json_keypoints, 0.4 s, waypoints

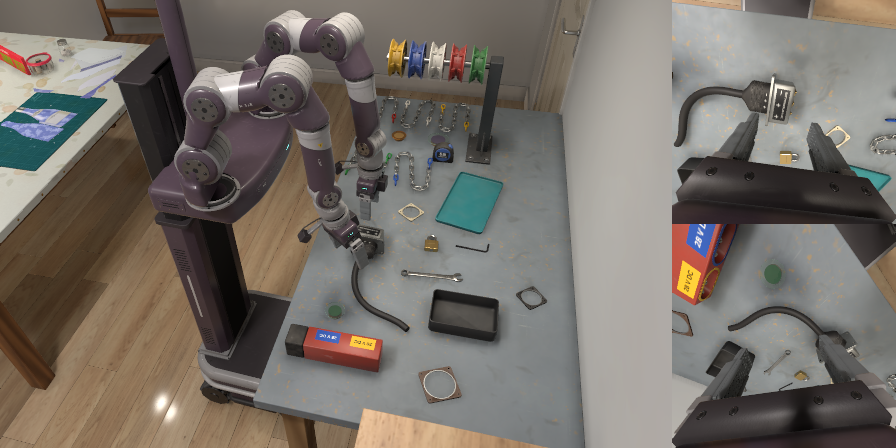R 375 -129 178, 22 12 -97, -78 61 -10, 94. L 375 79 151, -1 1 -100, 6 100 1, 68. Base. Camera 646 -1050 1204, -23 68 -69, 96 28 -4
{"right": {"points": [348.9, -143.1, 294.7, 419.7, -163.8, 184.2, 330.4, -93.9, 172.7]}, "left": {"points": [375.7, 77.8, 271.3, 377.2, 122.4, 151.5, 372.3, 34.6, 151.0]}, "base": [0.0, 0.0, 0.000]}

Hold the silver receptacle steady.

{"right": {"points": [360.4, -102.1, 209.3, 427.6, -50.1, 107.2, 315.0, -32.5, 105.6]}, "left": {"points": [375.7, 74.6, 226.5, 377.4, 118.6, 106.5, 372.0, 30.7, 106.5]}, "base": [-0.2, 0.1, 0.000]}
